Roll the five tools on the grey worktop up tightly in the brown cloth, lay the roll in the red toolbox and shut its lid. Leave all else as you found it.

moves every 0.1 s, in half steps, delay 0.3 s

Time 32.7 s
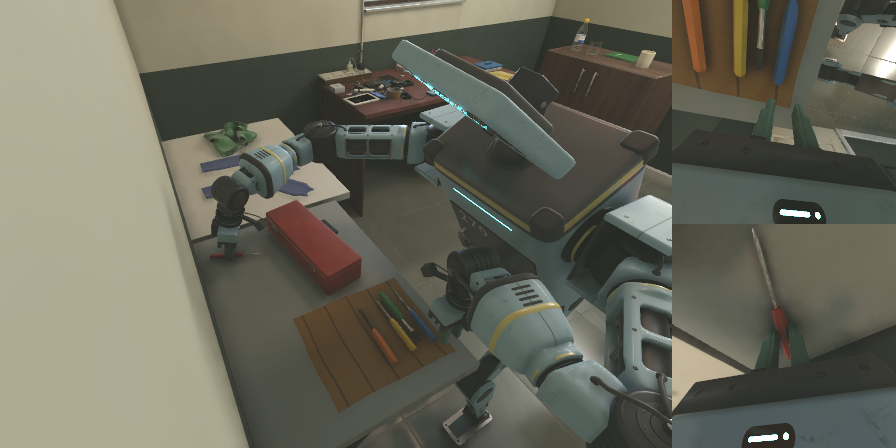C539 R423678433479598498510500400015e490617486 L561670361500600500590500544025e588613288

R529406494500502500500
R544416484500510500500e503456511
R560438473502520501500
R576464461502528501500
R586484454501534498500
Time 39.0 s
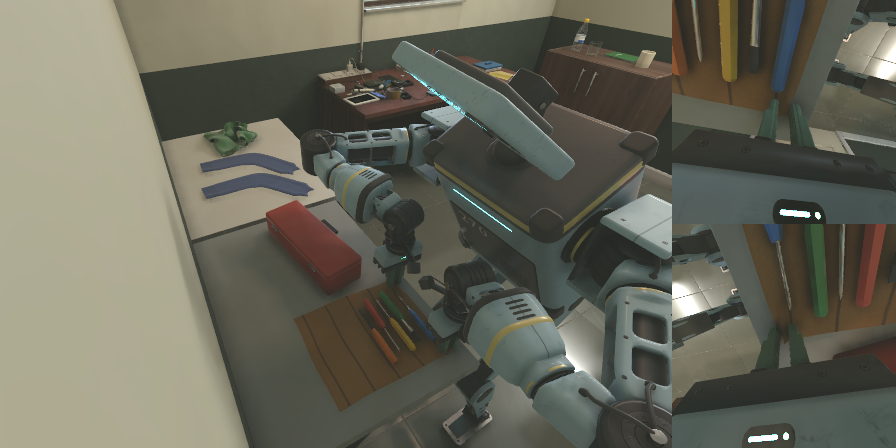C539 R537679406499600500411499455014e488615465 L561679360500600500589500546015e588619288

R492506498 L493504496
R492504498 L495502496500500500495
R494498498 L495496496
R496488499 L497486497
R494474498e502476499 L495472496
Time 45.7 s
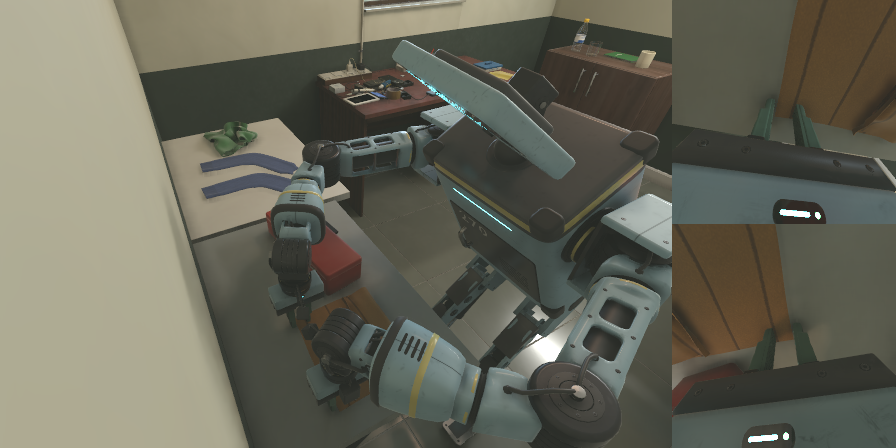C539 R478679377500600500411500454026e491616452 L502679331500600500589500546027e572618300

R504506501500500500492 L504506501500498500491
R507506504500500500484 L508508502500498500483
R509506505 L510508503
R507506504500500500495 L508508502499500502495
R507506504500500500495 L509508505500502500495
R507506506e498494506 L509508505
R507506506 L508508502
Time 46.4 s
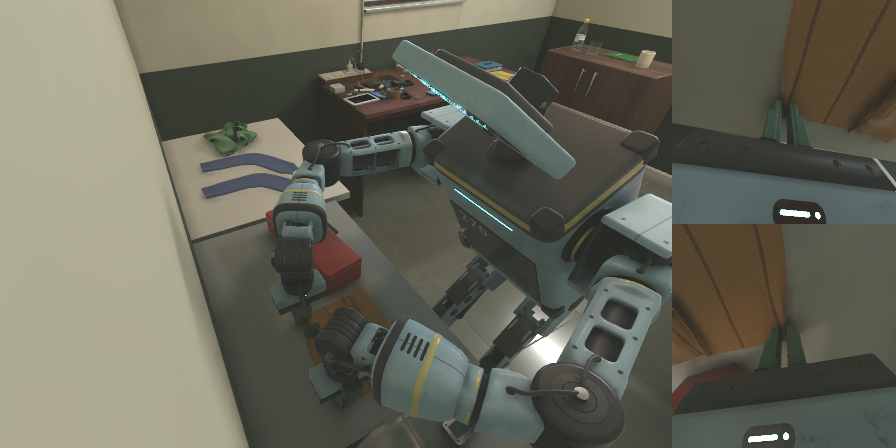C539 R479679378500600500411500454009e491616453 L503679332500600500588500547010e573618299

R505504504 L506506502
R504498501 L504498501
R504488501 L504488501e503488497
R505472504 L506474502e504480495
R507466506 L509466505
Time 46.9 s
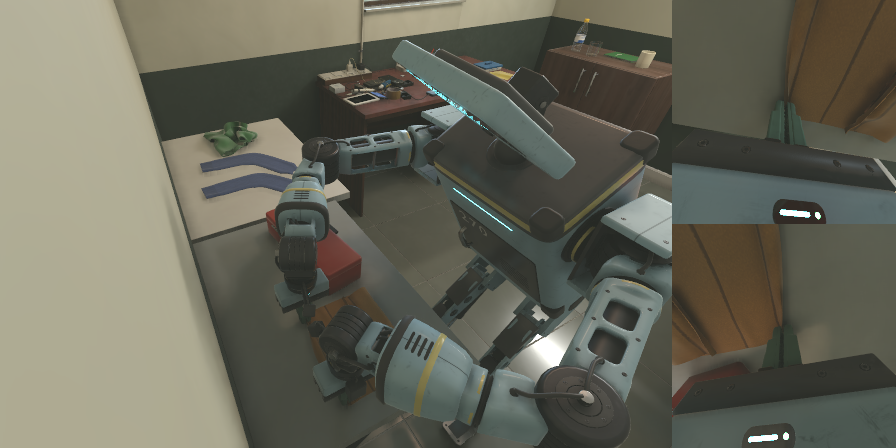C539 R480679379499600500411499454003e490615454 L504679333500600500589500546003e574618298

R505478504 L507478504
R502492501 L502492501
hold
hold
R516484509 L516484509
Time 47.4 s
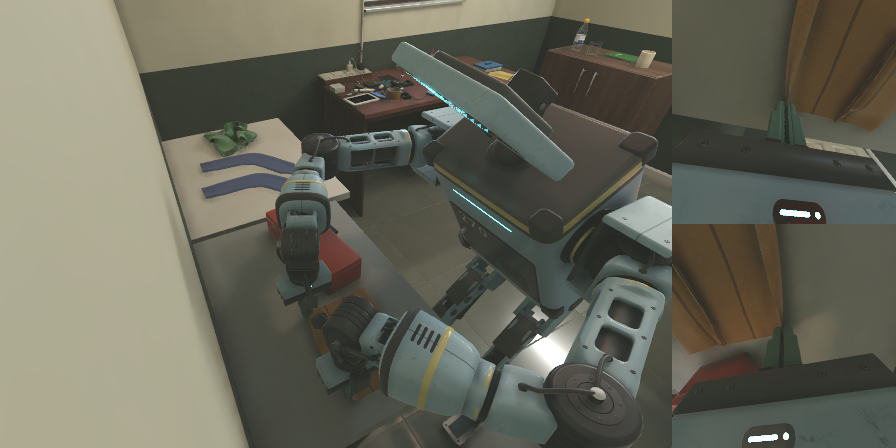C539 R482673380499600500412499453003e490612456 L506673334500600500589500546003e575615297

R536468521 L536468519
R557466533e496474536 L558466531
R573476542 L574476540
R581488544 L583486545
R585500545 L587498546
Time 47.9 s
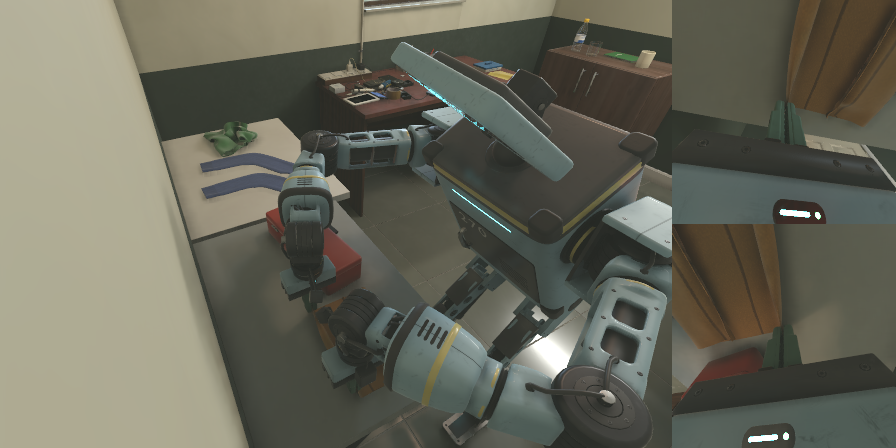C539 R486670382500600500411500454003e489611458 L510670335500600500589500546003e576613296

R586502548e498496529 L586502548e526498480
R586506548e498496522 L586506548e521496485
R579512543e498504516 L580512541
R569520536e497508510 L569520536
R554532528e500514500 L554534530
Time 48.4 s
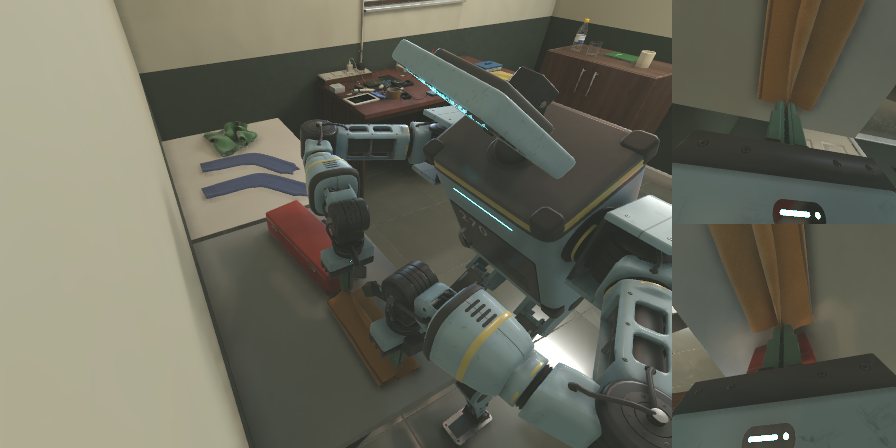C539 R508666393499600500411499454003e489607468 L532667347500600500589500546003e585611290

R540540522e498520499 L540542522
R525540513 L523540513
R515534506 L514534508
R506518502 L505516504
L502506501502500501500
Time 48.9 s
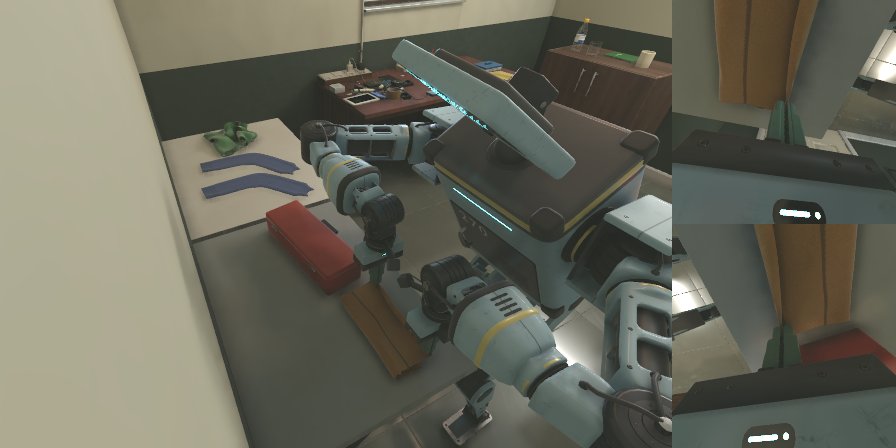C539 R525673403500600500411500454003e488610469 L549673356500600500589500546003e587614289

hold
hold
R498498501500500500513 L500500500500500500513
R498492501500500500517 L500494500500500500526
R500468500 L500476500
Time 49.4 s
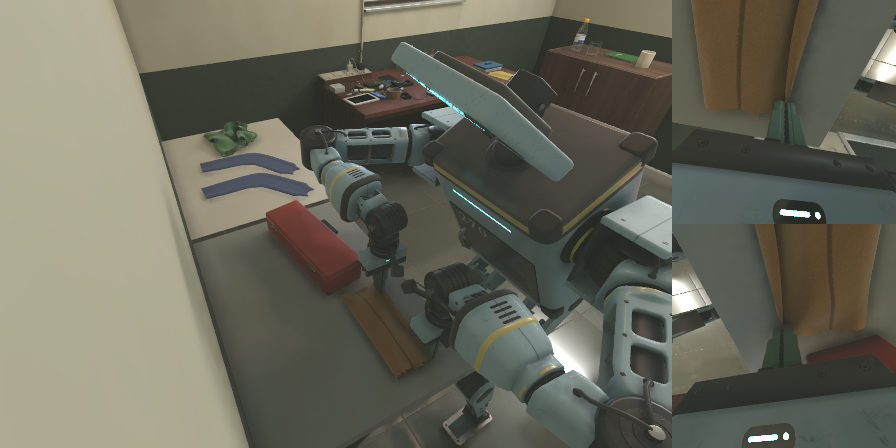C539 R527678403500600500411500453003e488613469 L551678357500600500589500546003e587617288

R500442500500500500507 L498460499500500500522
R493422509 L494458498
R489414518500502500505e505448526 L489464495500500500512
R485432523500510500500e505456533 L484474491
R482456526500520500506 L477484487498500499518
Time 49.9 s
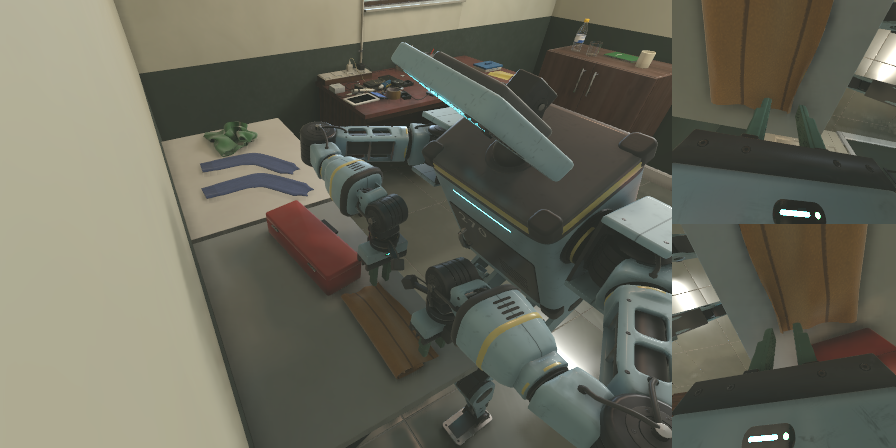C539 R527671403500600500411500454027e488609469 L551673357500600501589500546042e587615288

R480474526500528500500 L462496479
R480482526500534500506 L449502473500500500517
R478488527500536500500 L450504471
R477492529500536500505 L459504476
R476496533500536500500 L475502487
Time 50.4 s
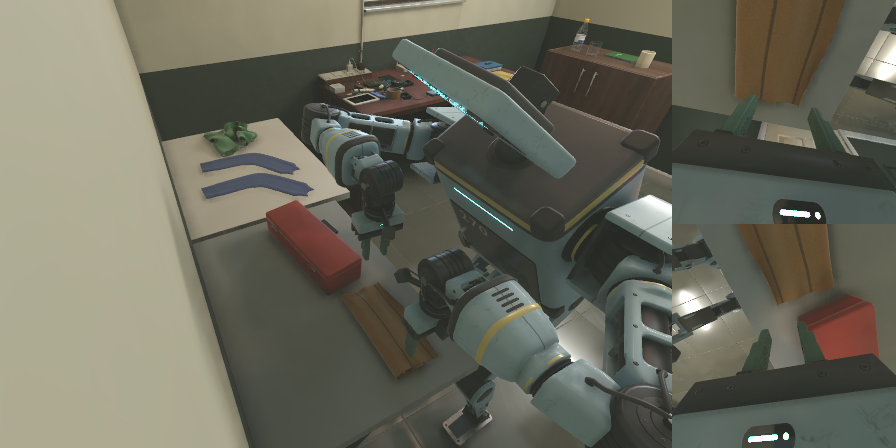C539 R523655410500600500406500466038e489600479 L545667354500600500589500546072e587611289

R476498535500536500506
R475498537502536501500
R473500538502534501505
R471500537500534500500e515500548
R473500538500536500506e517498551
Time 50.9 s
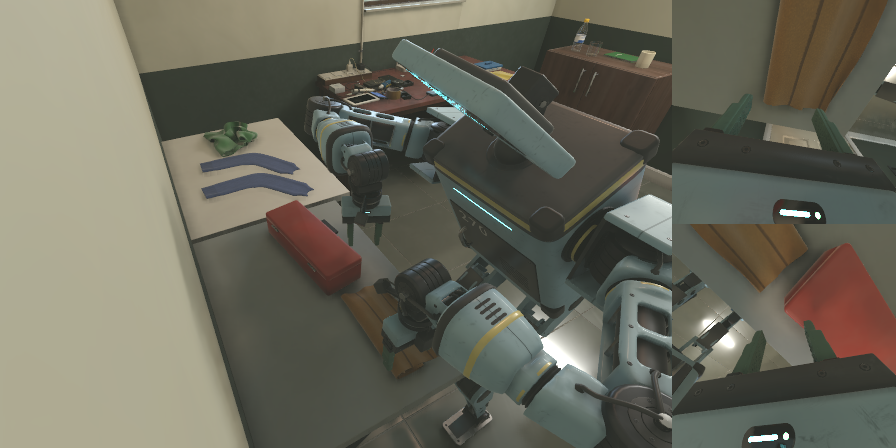C539 R516653418500600499400500500055e491600491 L536668349500600500589500546085e586612289

R473500538500536500500
R473500536500536500506
R471500537500536500500
R471500537502536501505
R473500536502536501500
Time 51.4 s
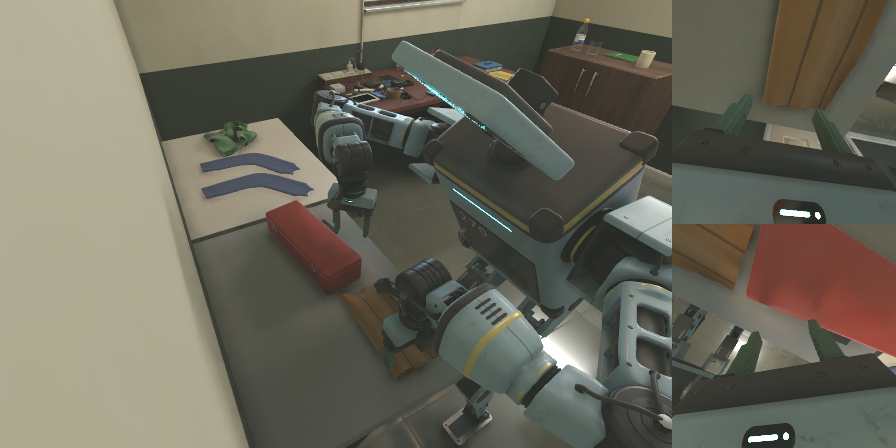C539 R509653429500600500406500534066e495601504 L536668349500600500589500546085e586612289

R473500536499534502506
R473500538499534502500
R475500537500534500504
R477500531500530500500
R480500526500524500500
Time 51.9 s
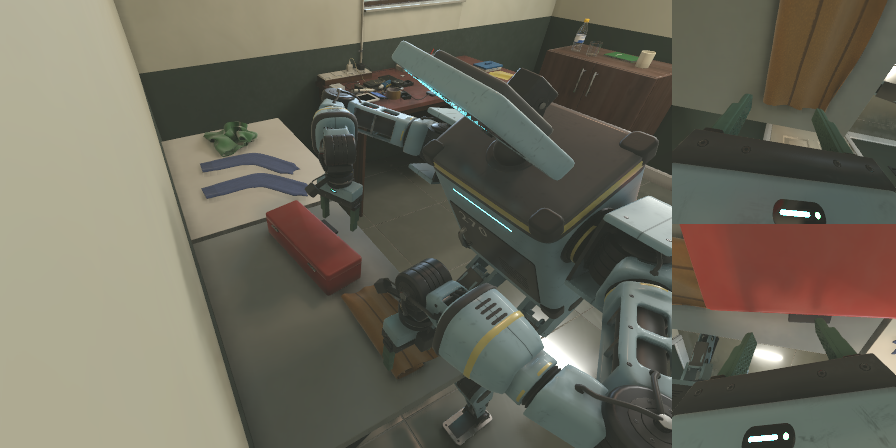C539 R501653439500600500423500564083e501603515 L536668349500600500589500546085e586612289

R489500516502514501500
hold
R501500498500500500500
hold
R500504500
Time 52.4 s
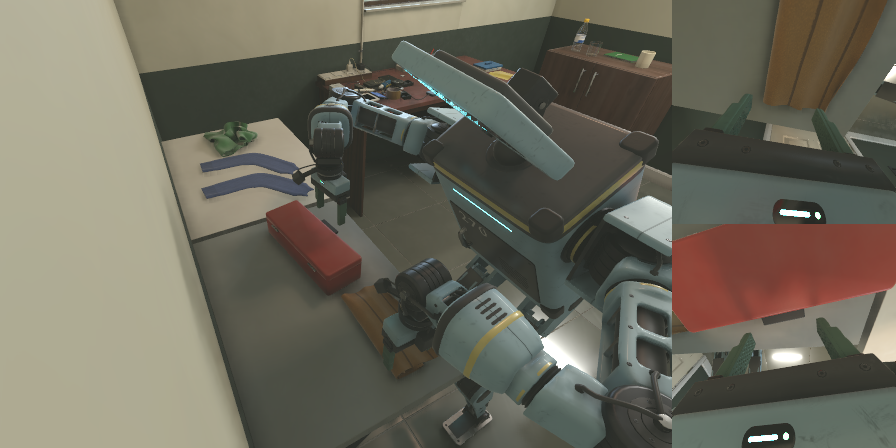C539 R496653447500600500441500581087e505605522 L536668349500600500589500546085e586612289

R498528501e502500501
R496552501500502500497
R496550499
R500538500500500500495
R500522500
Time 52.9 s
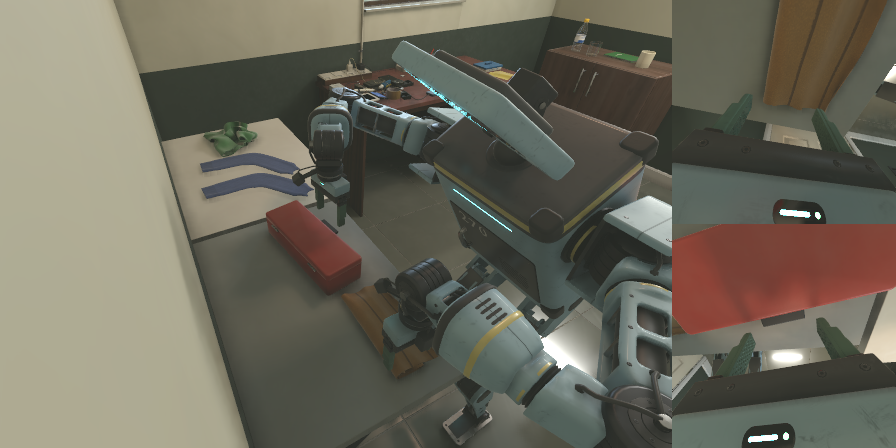C539 R495655447500600500441500581087e505605522 L536668349500600500589500546085e586612289

R500508500
R500502500
R500500500500500500487
R500500500
hold
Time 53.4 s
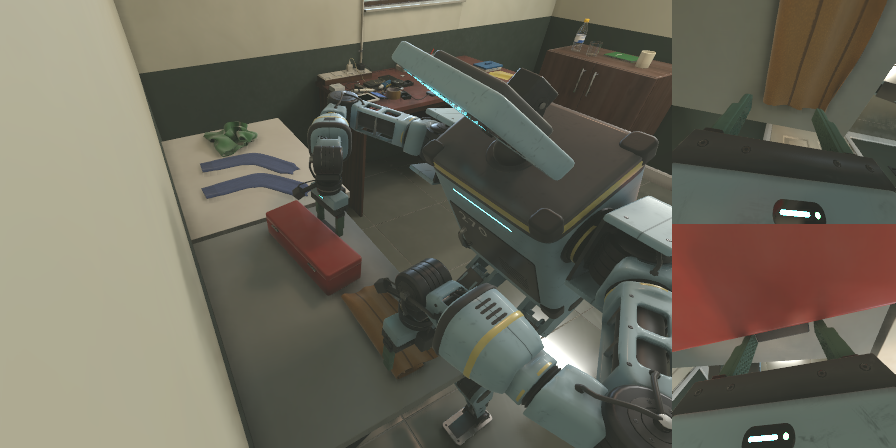C539 R495664446500600500441500581080e505608522 L536668349500600500589500546085e586612289

hold
R499500502500500500496
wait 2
R496482499
R492460498
R484438491
R474424482
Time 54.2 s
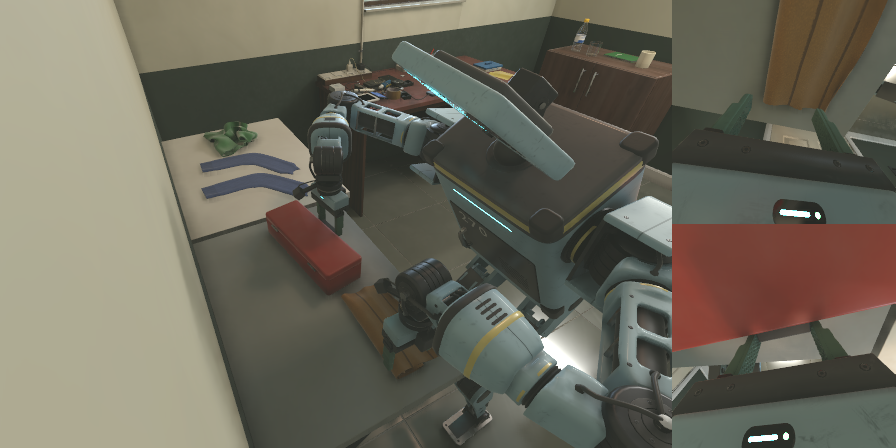C539 R495664446500600500441500581070e505608522 L536668349500600500589500546085e586612289

R462422473499502502505
R452428465e480468461
R441438458e478466452 Le502492499
R434450454e476470445
R429466449
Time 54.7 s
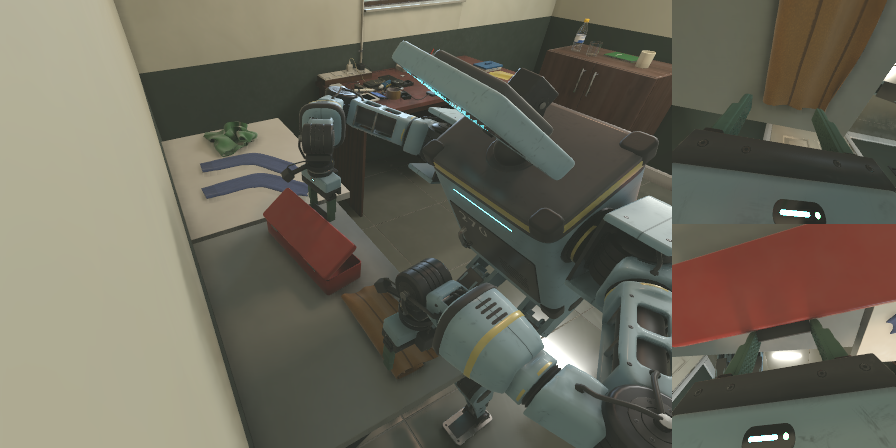C539 R489646442501600501440500580070e502603518 L536668349500600500589500546085e586612289

R429480449
R436494455
R446502462
R460506472
R474508482
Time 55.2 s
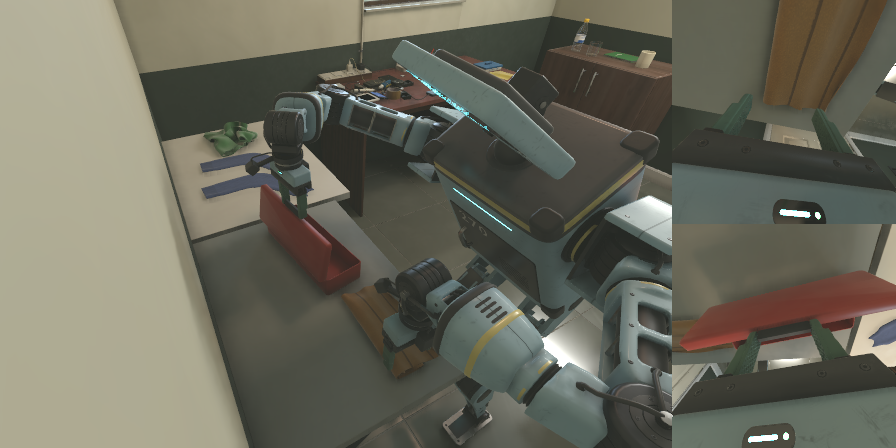C539 R472635429501600500441501580070e496596502 L536668349500600500589500546085e586611289

R488504492
hold
hold
R499500502499502502512
R499496502499500502500
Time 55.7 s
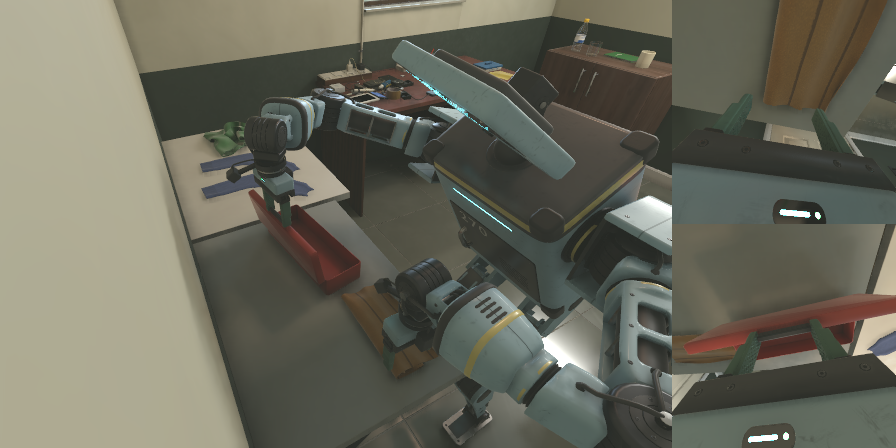C539 R464636424501600500441500581070e493596493 L536668349500600500589500546085e586611289

R504482501500492500500e504486501
R510466501502484501500
R517464499502480501500
R524474495500478500500
R535484487500478500500
R546492478500476500500
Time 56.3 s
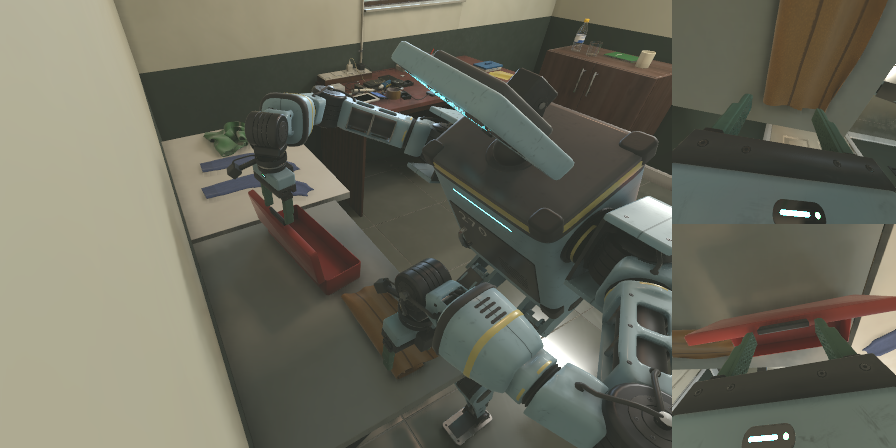C539 R465632424500600500436500577082e493594494 L536668349500600500589500546085e586611289

R559500469501470498500
R567504463501466498500
R570504460500464500500e498490479
R572504460500466500500
R571506462500466500500
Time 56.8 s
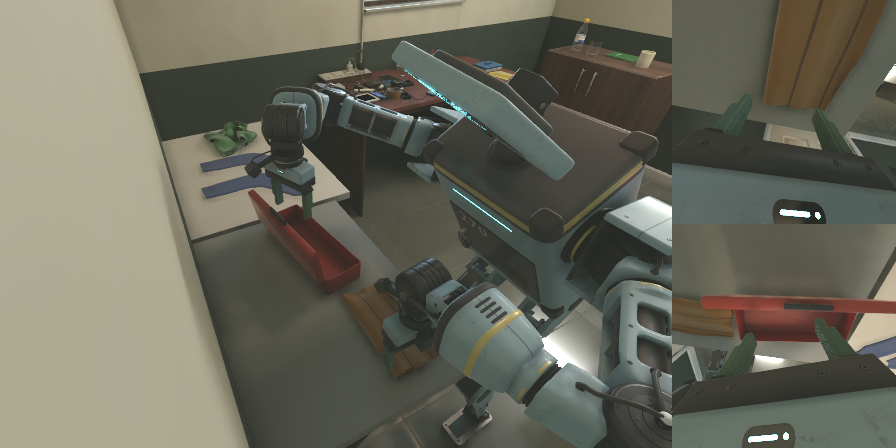C539 R476628419500600500420500560082e493592492 L536668349500600500589500546085e586611289

R569510463499464498500
R562516466499464498500
R555524468501466498500
R548532470500466500500
R541540474500464500500e496510472
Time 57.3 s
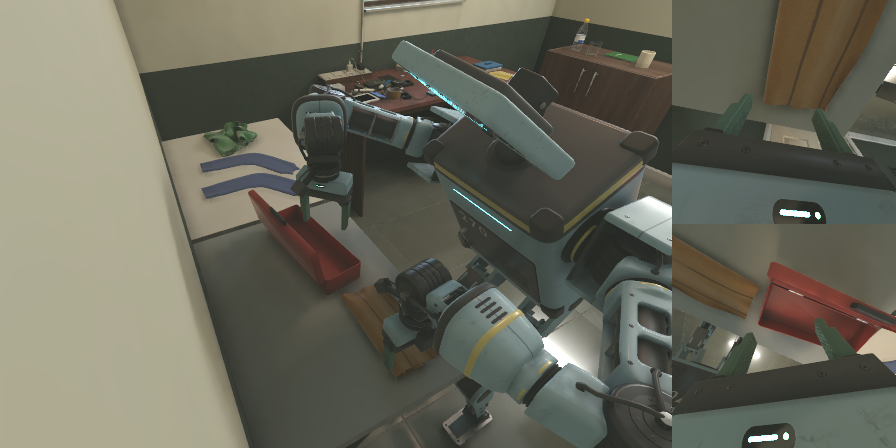C539 R495630409500600500405500530082e492591484 L536668349500600500589500546085e586611289

R531550478500464500500
R524558480500466500503
R519568485501466498500
R513574485499464498500
R508578486498464499500
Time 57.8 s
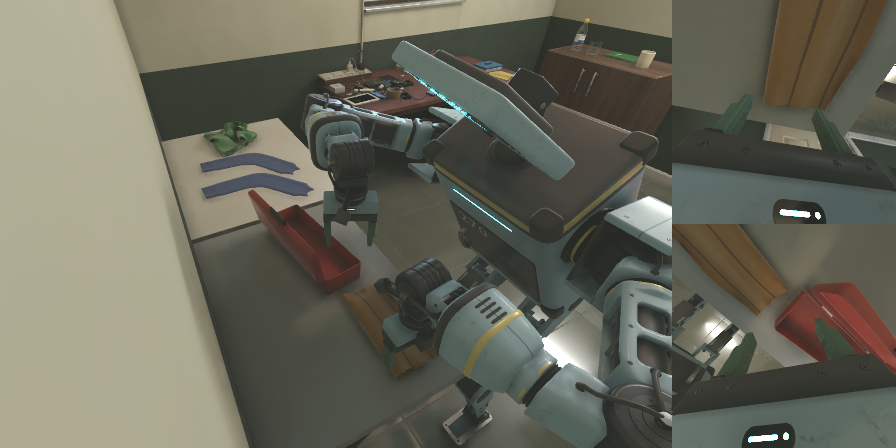C539 R508640401499600500400499496082e491594475 L536668349500600500589500546085e586611289

R507576490500466500500e496540484
R507568491500472500500e498532487
R504554493500478500500e498524491
R501530496500486500500
hold
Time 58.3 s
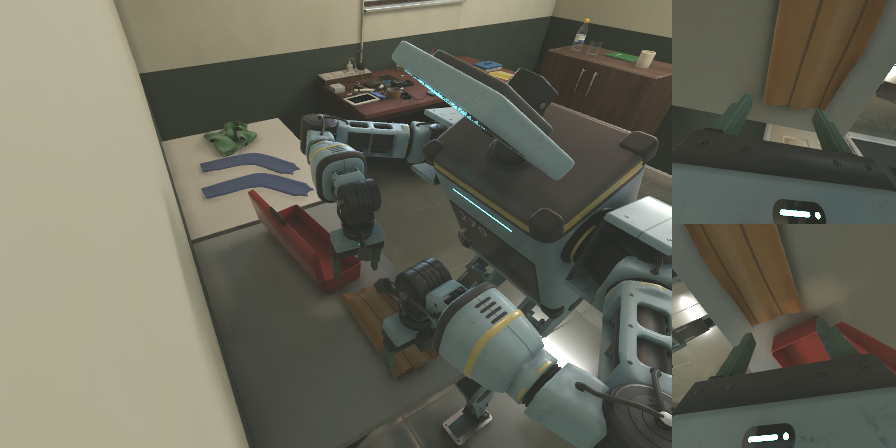C539 R511660397500600500407500463085e489606470 L536668349500600500589500546085e586611289

hold
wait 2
R500500500
R499516498 L501516498
R498542493501498498500 L501542496501498498500
R498552493501498496500 L501554496501498496500
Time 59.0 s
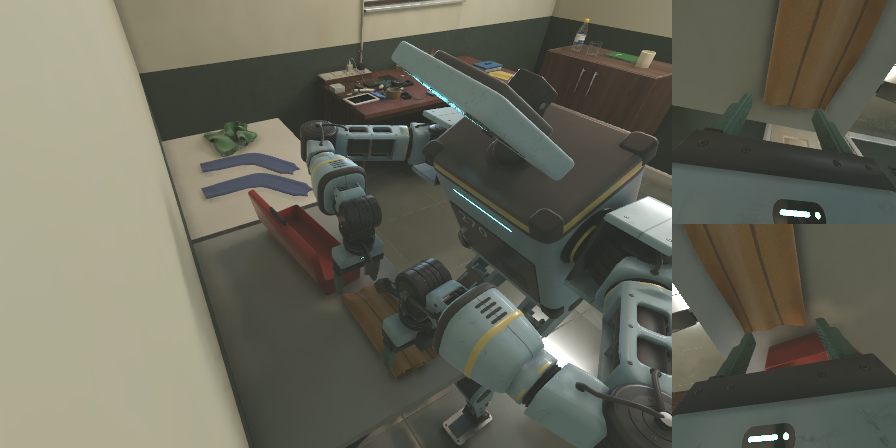C539 R512667396500600500412500453085e488609469 L536668349500600500589500546085e586611289

R499544496 L499544498
R500528500 L500528500
R501516502 L502516501
R500506500 L500506500
hold
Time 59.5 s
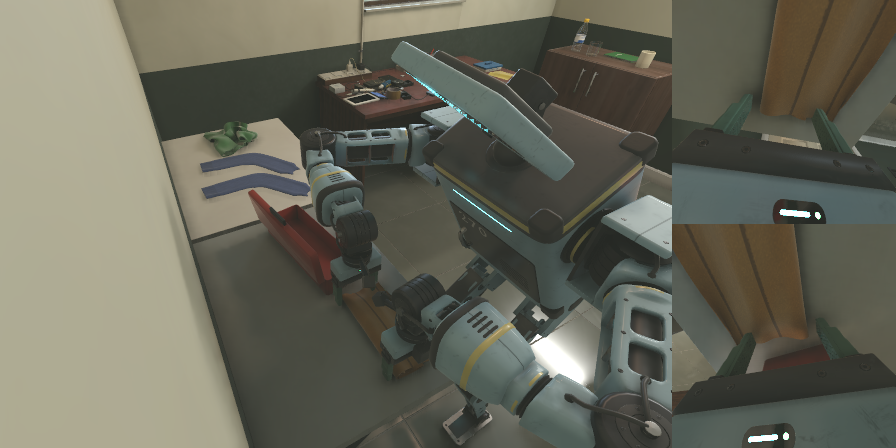C539 R511677395502600501412502453085e488615467 L536677348502600501588498547085e586617289

hold
R498502499500500500474 L498502499500498500474
R497504497500500500460 L496502499500498500460
R495504496500500500460 L495502496500500500460
R494504498499500502490 L495502496499500502460
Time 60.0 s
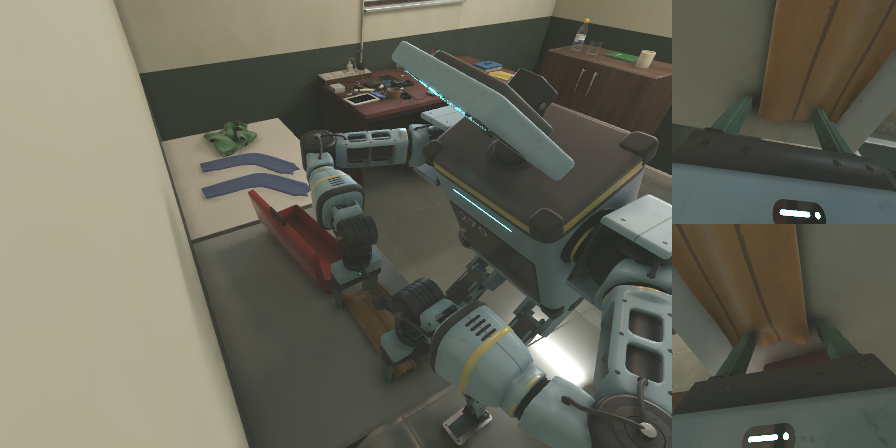C539 R511679395502600501412502453085e488616467 L536679349502600501588498547085e586618289

R494504498499500502490 L495504496499500502490
R494504498500500500490 L495504496500500500490
R493504496500500500490 L495504496500500500490
R495502496499500502490 L495504496500500500490
R496500499499500504490 L495500496498500501490
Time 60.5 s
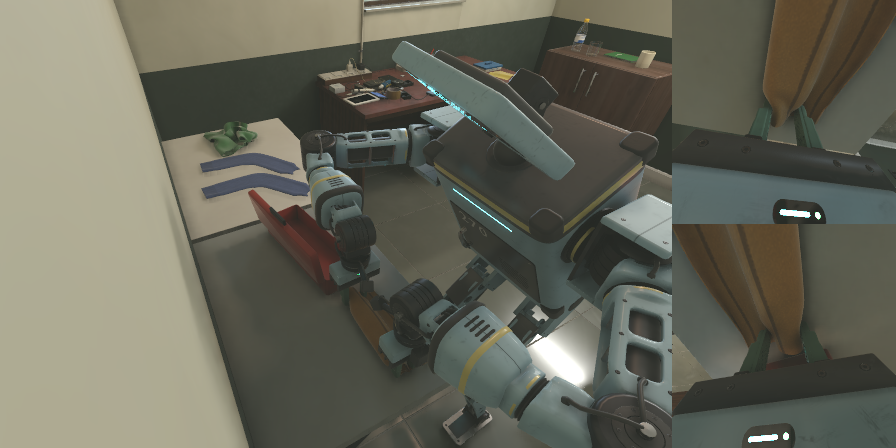C539 R510679394502600501412502453035e488616467 L535679348501600501588498548038e586618289

R496496499497500503490 L499496498497500503490
R496490499498500501490 L501490498499500504490
R500482500499500502492 L500482500499500502493
R500476500500500500494 L500476500500500500492e498478501
R500474500500500500500 L500474500500500500495e500480500
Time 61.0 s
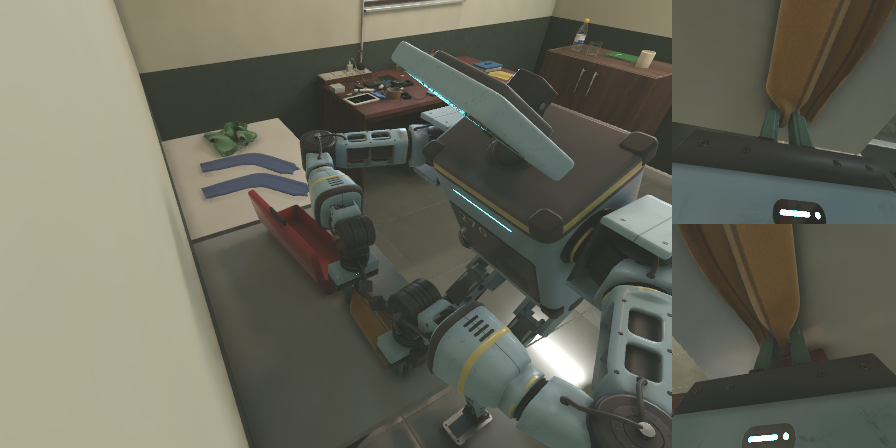C539 R509678394500600500412500453012e488616467 L534678347500600500588500547017e585618290

R500482500 L500482500
hold
hold
hold
hold
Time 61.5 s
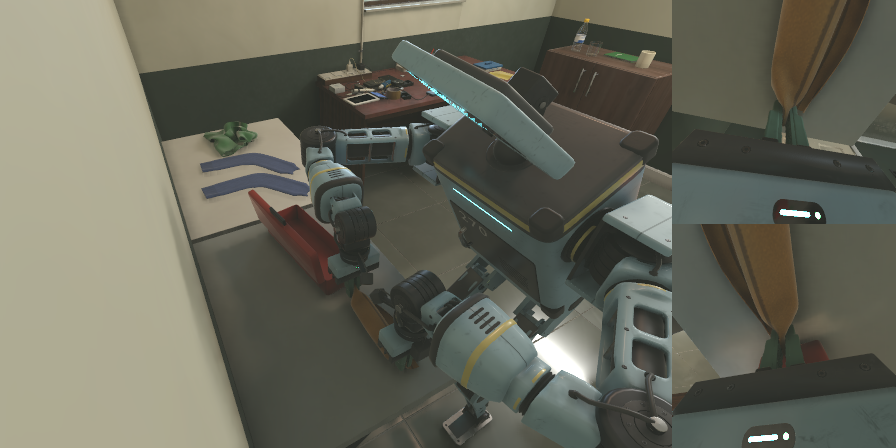C539 R509673394500600500412500453006e488613467 L534673347500600500588500547007e586614289

hold
hold
R500472500 L500472500
R499442502e501462504 L499442502
R499426504 L499426504
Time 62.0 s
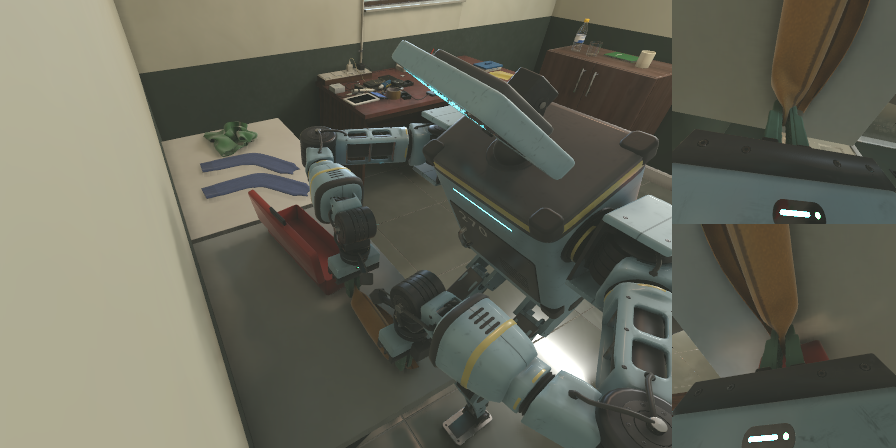C539 R509673394500600500412500453006e488613467 L534673347500600500588500547007e586614289

R496426507 L498426508
R489444516500498500500 L491444516499500502500
R482464528499498504500 L484464529501498504500
R470480546498498506500 L474480547500496506500e466480526
R458488559496496507500 L467488563501496511500e454482537
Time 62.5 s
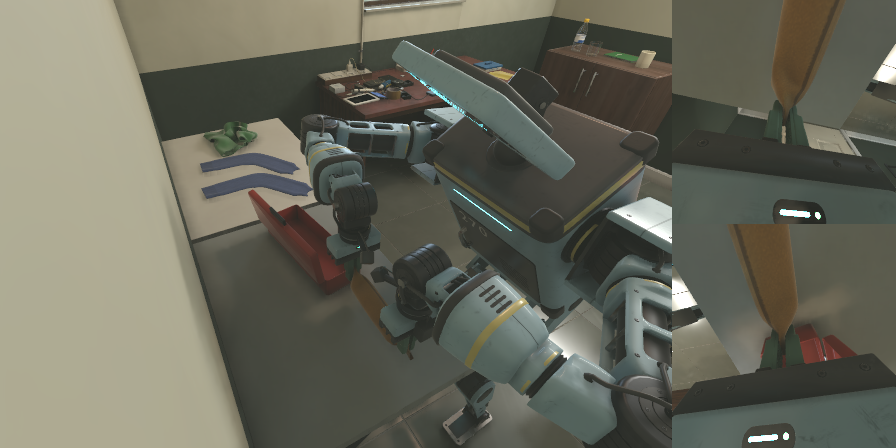C539 R509657395500600499412499452006e489605468 L534657349499600500588501547007e585608290

R451496571495494509500 L461494578501496513500e446492545
R446500578495494509500 L456498587501496513500e438496555
R443500582493494509500 L453500591500496515500e439494562
R443498584493494510500 L453498591500494515500e441494568
R445498582495494511500 L456498589500494515500e447494568
